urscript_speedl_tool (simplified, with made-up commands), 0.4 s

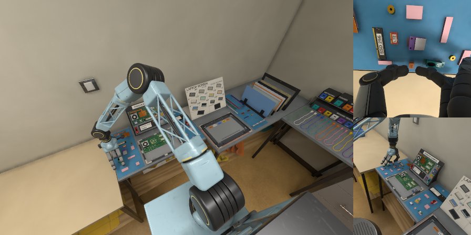R -448 901 497, 0 100 0, 48 0 -88, 14, tips 0 -20 158, 30 122 159, 0 18 160, -30 118 163. Base. Camera 934, 0 72 69, 100 0 0

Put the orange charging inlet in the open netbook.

speedl(in_tool([0.003, -0.003, 0.025, 0.00, 0.00, 0.00]), a=5)
rq_move(230)
set_thumb([0.000, 0.000, 0.000])
set_index([0.000, 0.000, 0.000])
set_middle([0.000, 0.000, 0.000])
set_ring([0.000, 0.008, -0.007])
set_base([0.000, 0.000, 0.000])
